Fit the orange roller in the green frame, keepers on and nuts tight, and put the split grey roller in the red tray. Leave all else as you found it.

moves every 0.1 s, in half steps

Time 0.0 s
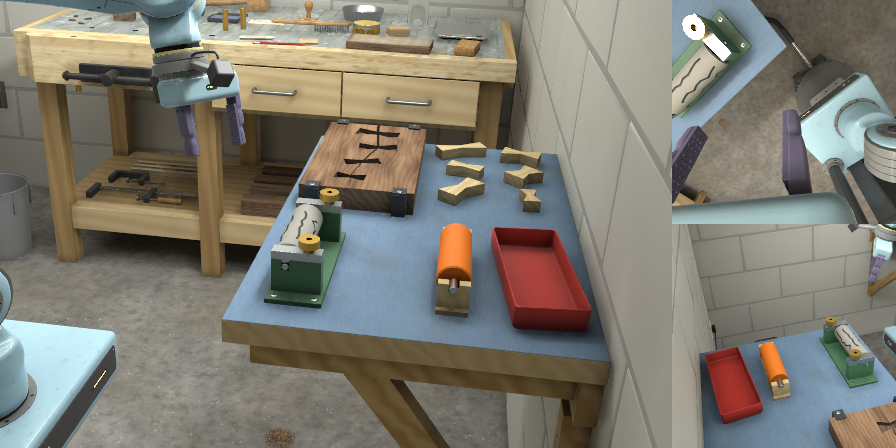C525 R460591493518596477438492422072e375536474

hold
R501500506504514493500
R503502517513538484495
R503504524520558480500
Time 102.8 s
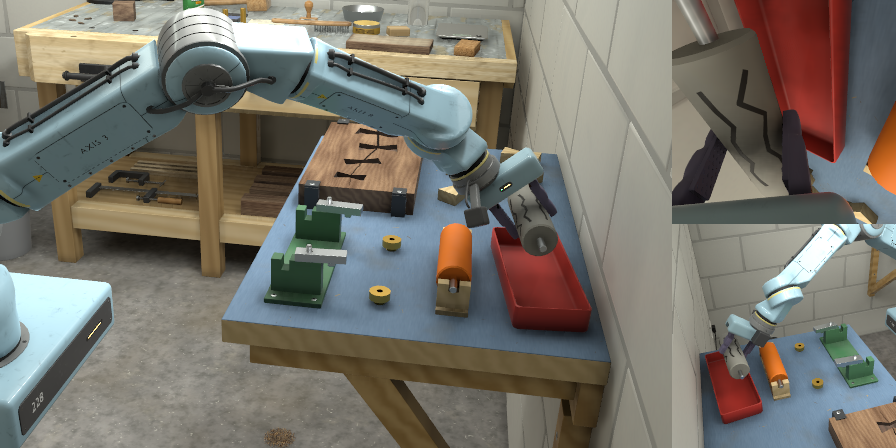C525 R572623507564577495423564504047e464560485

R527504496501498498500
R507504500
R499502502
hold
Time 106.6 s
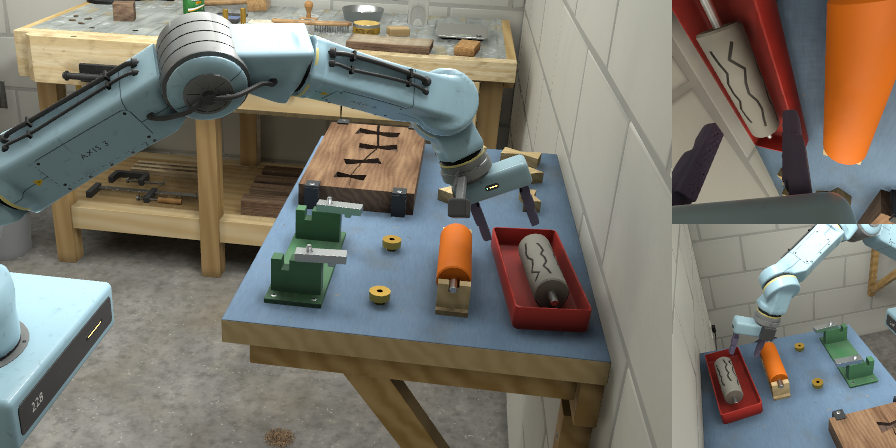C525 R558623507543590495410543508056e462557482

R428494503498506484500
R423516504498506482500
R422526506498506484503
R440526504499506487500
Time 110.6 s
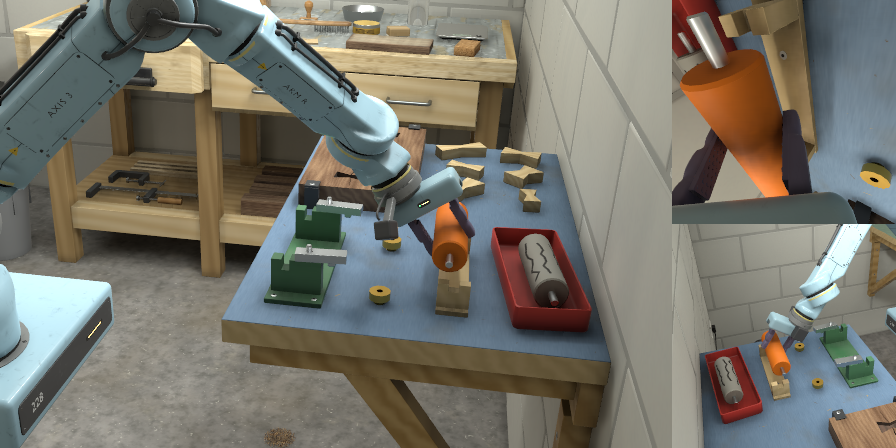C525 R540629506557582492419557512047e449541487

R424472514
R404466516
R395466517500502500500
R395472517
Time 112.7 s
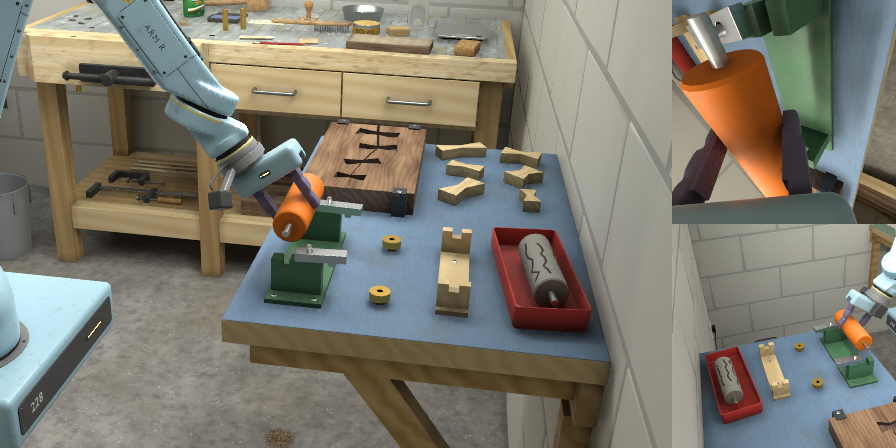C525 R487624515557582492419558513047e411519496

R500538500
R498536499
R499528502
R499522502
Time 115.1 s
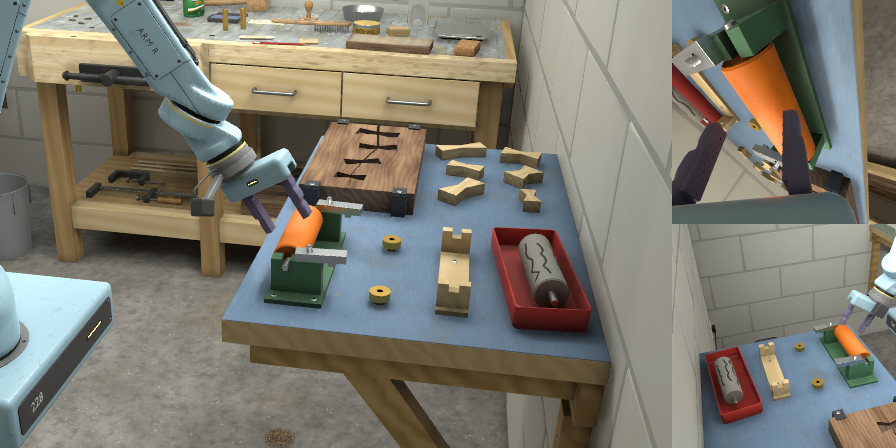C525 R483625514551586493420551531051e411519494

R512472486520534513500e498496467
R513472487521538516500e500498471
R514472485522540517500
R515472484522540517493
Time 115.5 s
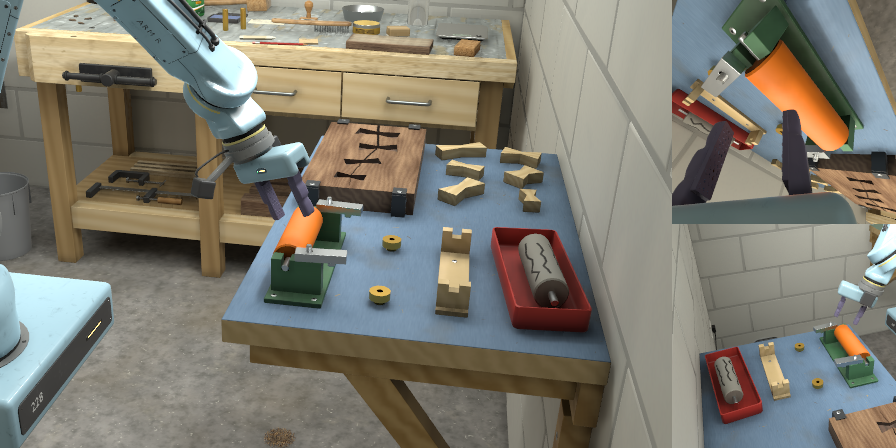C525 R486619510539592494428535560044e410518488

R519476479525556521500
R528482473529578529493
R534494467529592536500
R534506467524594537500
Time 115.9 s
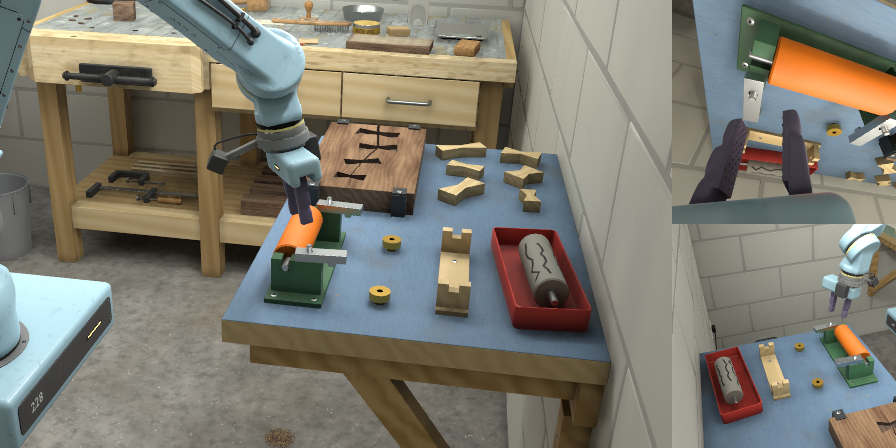C525 R492616504515599497473507596033e417521483

R528512473515578532500
R519512482507556522500
R509510489501532513500
R505512496499512504497
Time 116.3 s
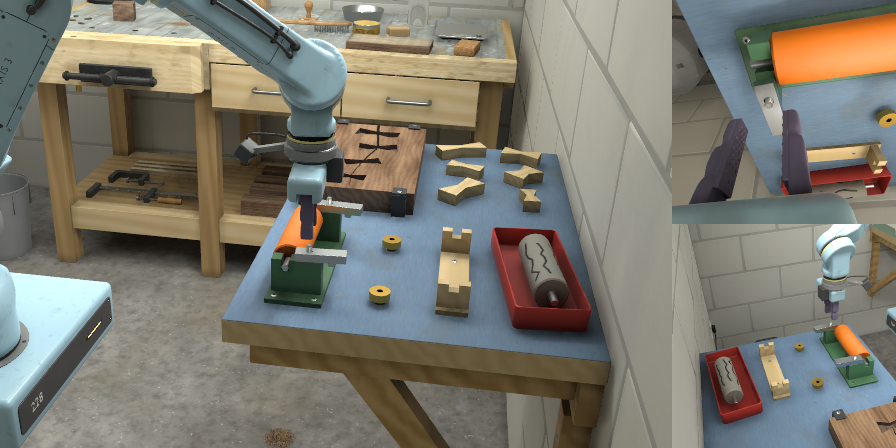C525 R496618500501600500509500600033e427526481

R501508498500502500497
hold
R500500500
hold
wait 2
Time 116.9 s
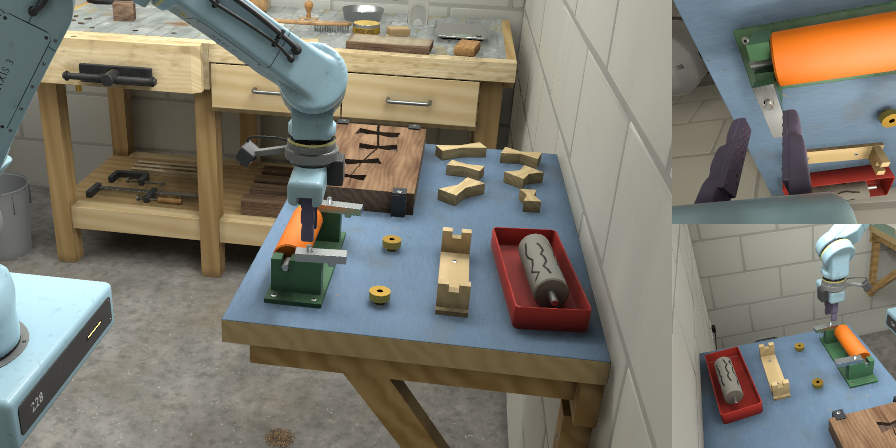C525 R496619500501600500509500600030e428526481

R500512500
R500526500
R500536500
R498536499
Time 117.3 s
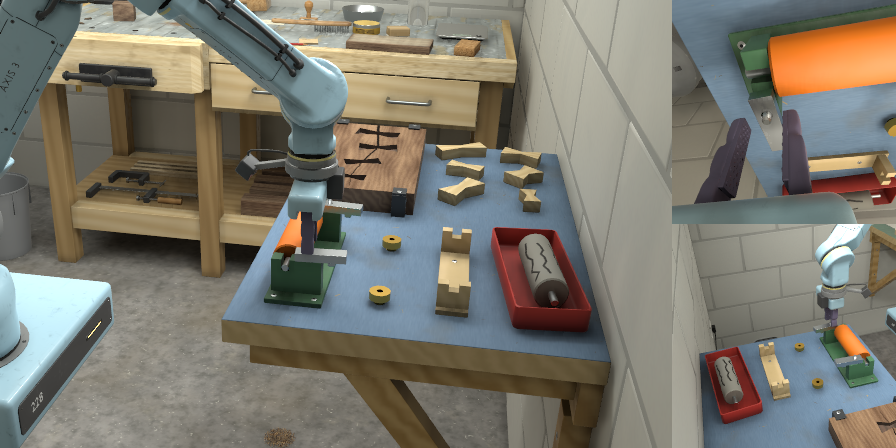C525 R496625500501600500509500600030e430527481

R498528499
R501516498500498500494
R501506496
R498500492
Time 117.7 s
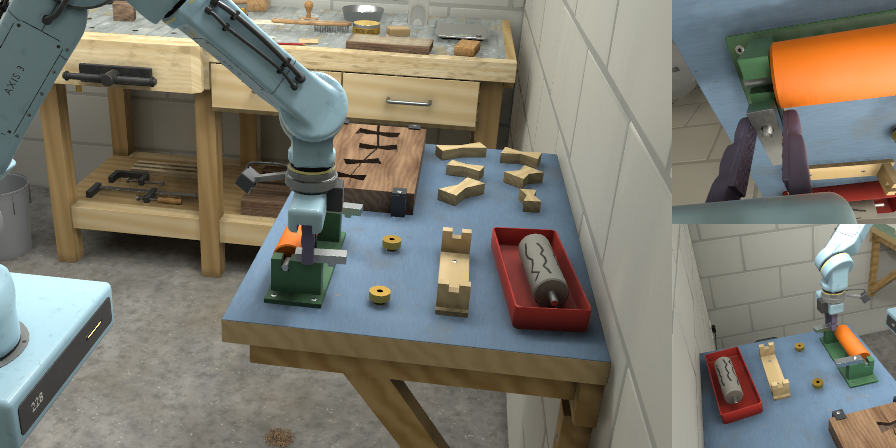C525 R496628499500600500508500600024e433529481

hold
hold
hold
R500500500500500500476
hold
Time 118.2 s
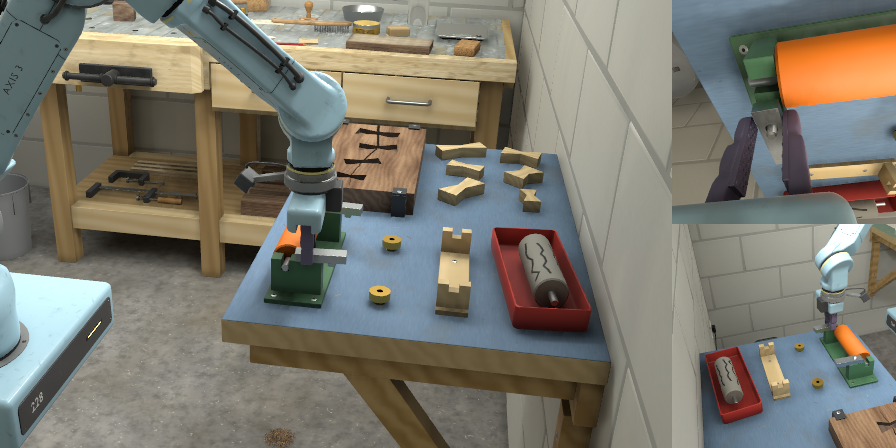C525 R496628499500600500508500600024e432528481

hold
hold
hold
hold
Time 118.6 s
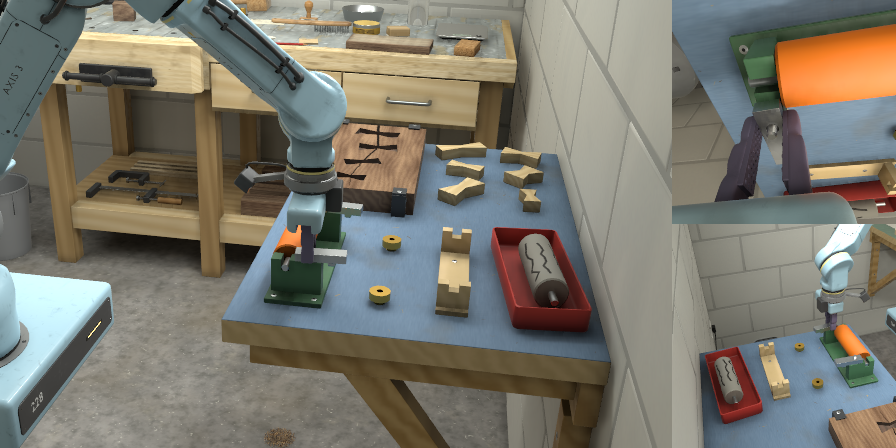C525 R496628499500600500508500600019e432528481

hold
hold
R500494500
R500490500500502500500
R500488500500504500500
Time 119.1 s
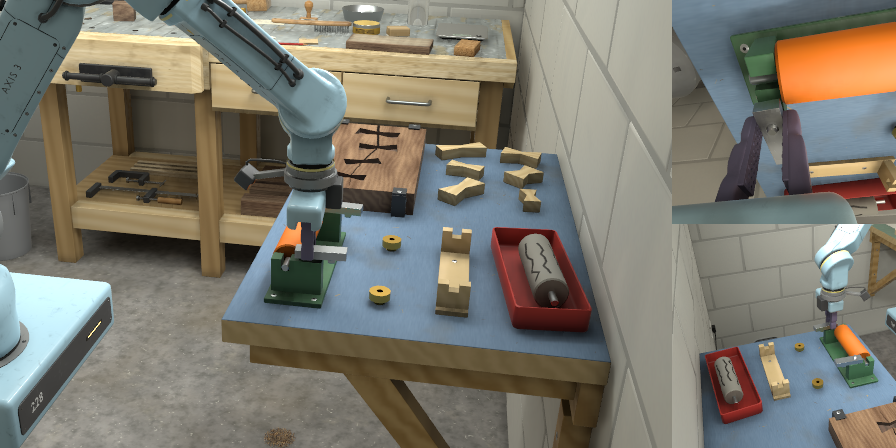C525 R496627499500600500509500600019e431528481

R501488498500514500500
R504492498500542500500
R506496499502574501500
R508498498502598501500e502502516
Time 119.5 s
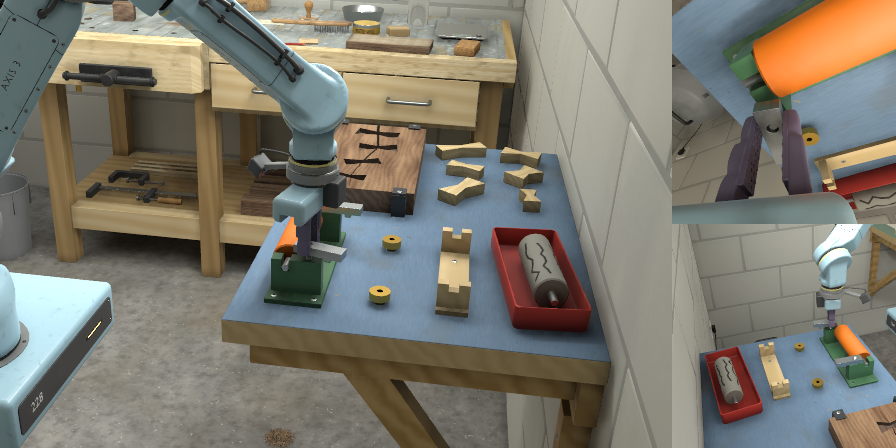C525 R496625499500600500548500587019e431528483

R509500494499610502500
R507502493499612502500
R505500492500614500500
R501500491500616500500
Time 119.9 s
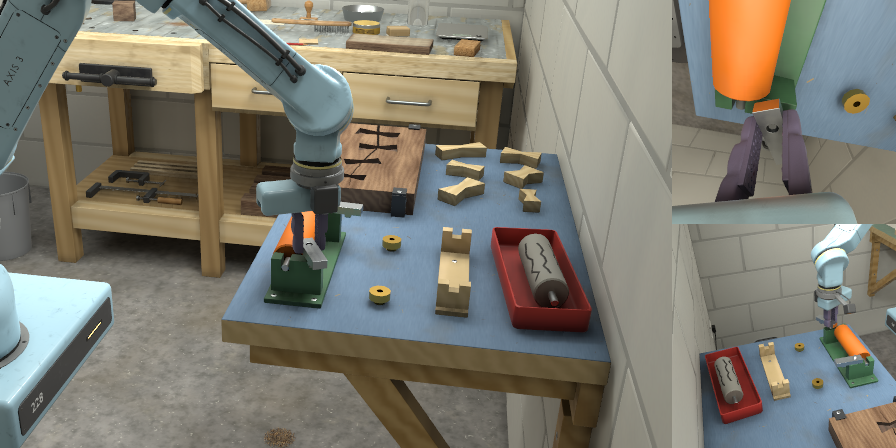C525 R498625497500600500595500531019e431528488

R501500491499614502500
R499500490501616503500
R497500491500616500500
R494500491500616500500
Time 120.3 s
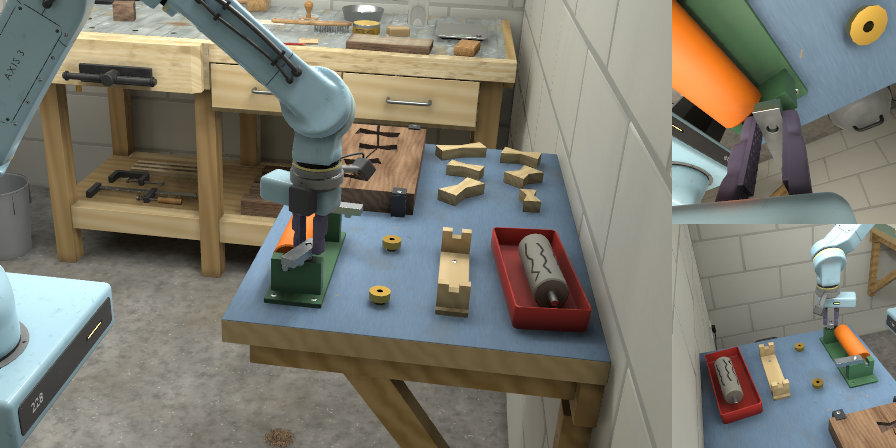C525 R497625495500600500579500439019e430528494

R493500493500616500500
R492500495500616500500e495498523
R492500497499610502500e496498521
R492500497501592503500e496500524
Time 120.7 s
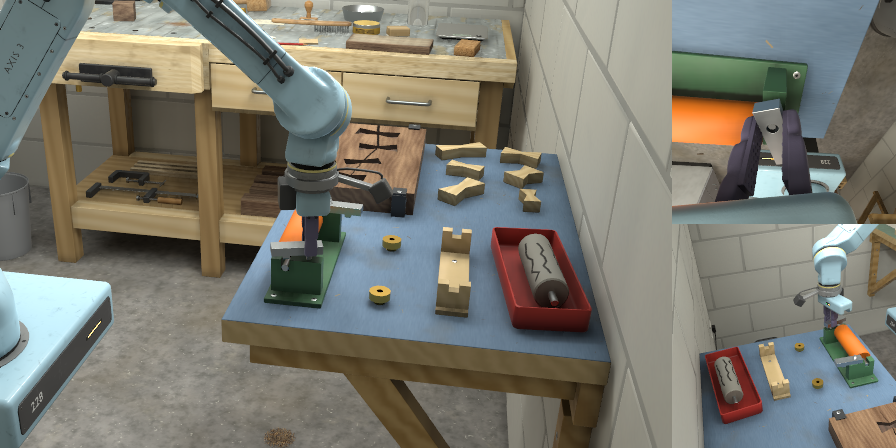C525 R496625494500600500506500400019e429527499

R494502501500564500500e495504533
R496506502500532500500
R499512502500510500500e504508519
R498514499e508508517
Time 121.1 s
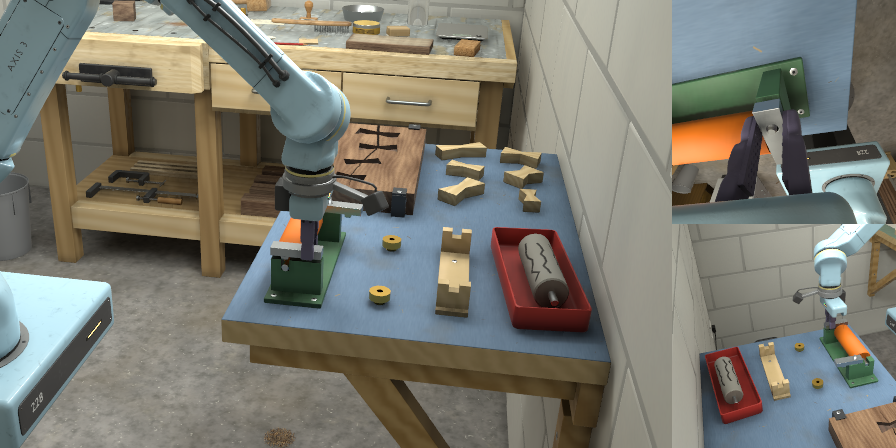C525 R495627494500600500484500401019e429528504

R499512502e506506513
R498508499
R500504500
hold
hold
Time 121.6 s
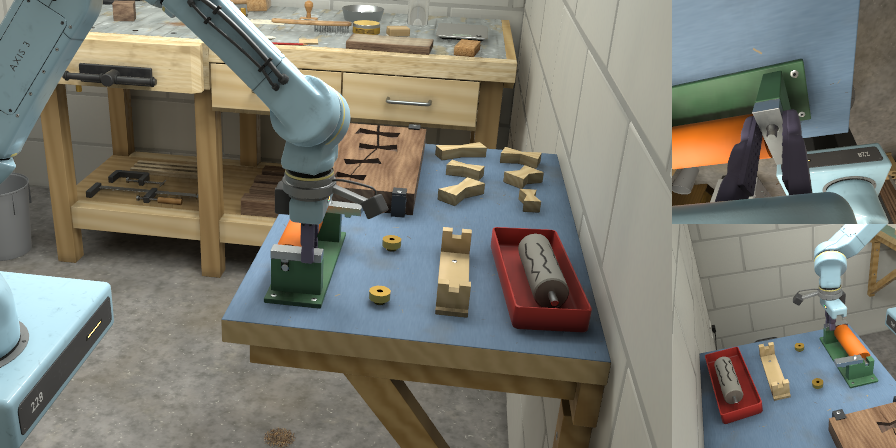C525 R495628494500600500484500401019e430529506

R500504500500500500512
hold
hold
hold
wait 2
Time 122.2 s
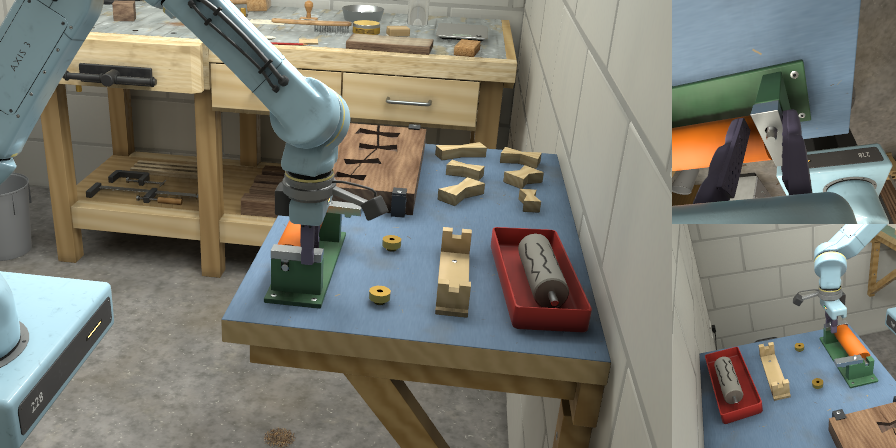C525 R495628494500600500484500401031e430529506

R498490496
R497480493
R499466494
R502458501500496500500
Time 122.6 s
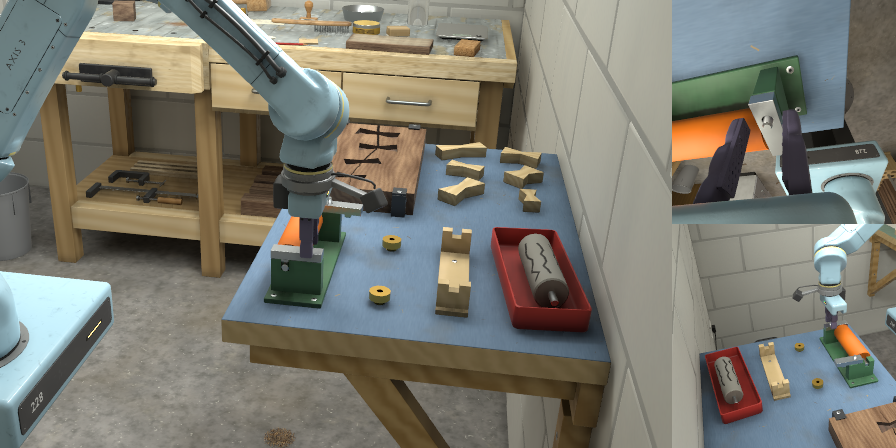C525 R495624493500600500484500401031e427528505

R503470514500472500500
R506488530500444500500
R508496546500418500500
R507496555498400499500
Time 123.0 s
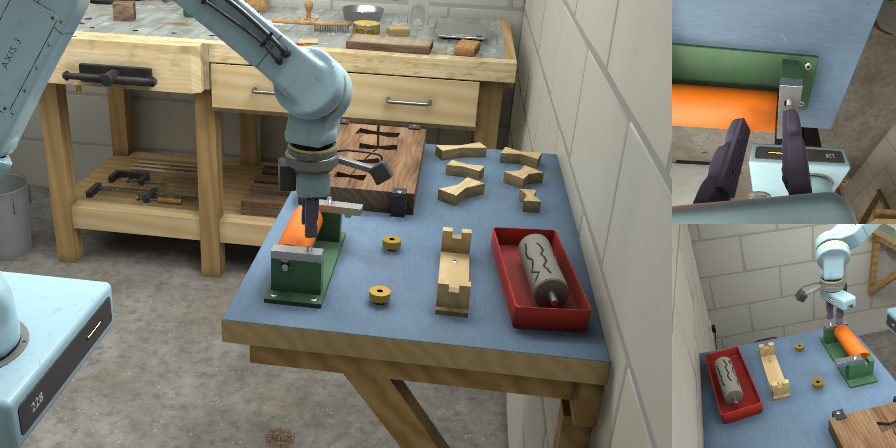C525 R496620499500600500523500403031e426527504

R508496560498392499500
R508498560500392500500
R509498559500392500500
R511498560500390500500
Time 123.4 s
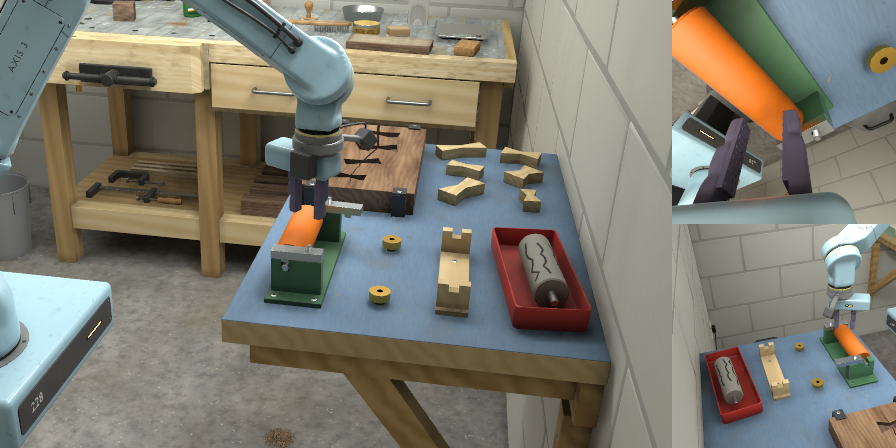C525 R498619512500600499587500451031e427527504

R509498559500394500500
R508498560503392499500
R509496559503394499500
R509496559500392500500
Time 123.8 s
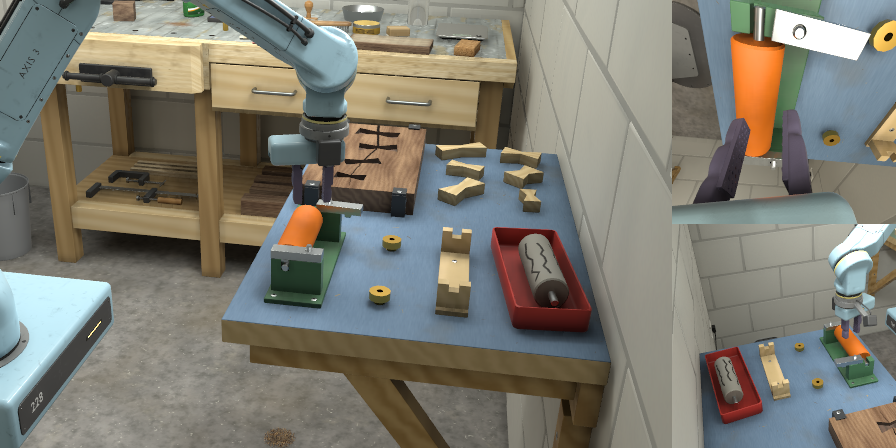C525 R500619525500600500595500530031e431530504

R508498560498390499500
R509498559501394498500
R509500552501408498500
R506504542500422500500
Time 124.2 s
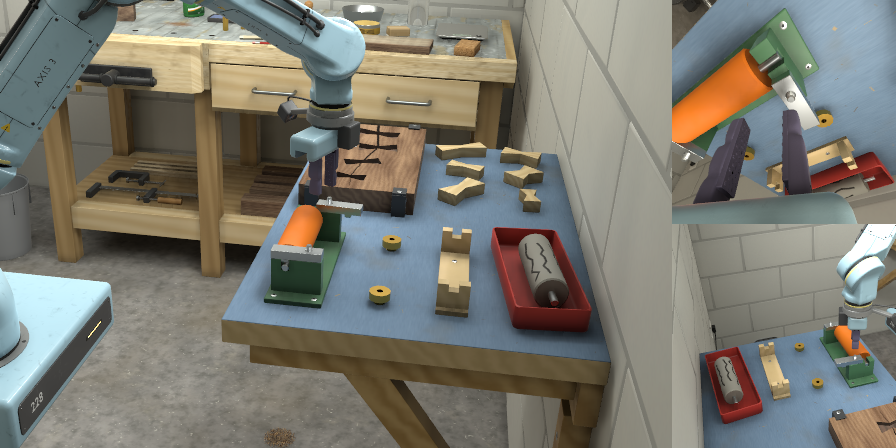C525 R503618538500600500546500589031e436533505

R504506527500450500500
R501508513500476500500
R499504504500492500500
hold
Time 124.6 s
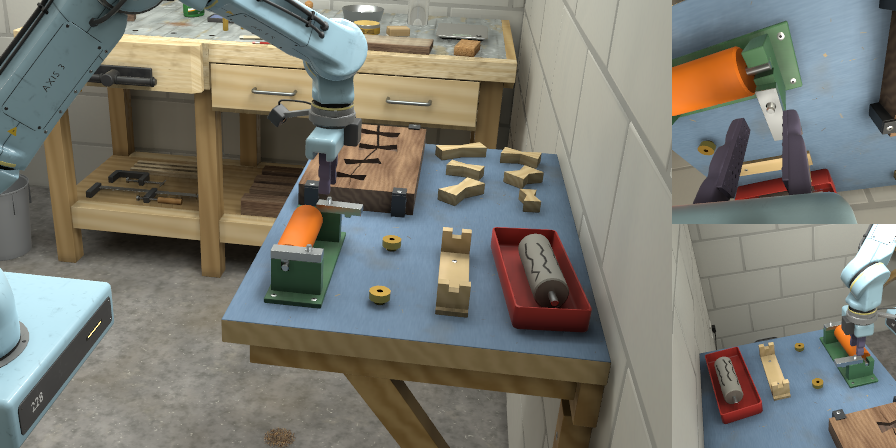C525 R503620542500600500522500598031e438535506

R501500498
hold
R500502500
R502512501
R503524499
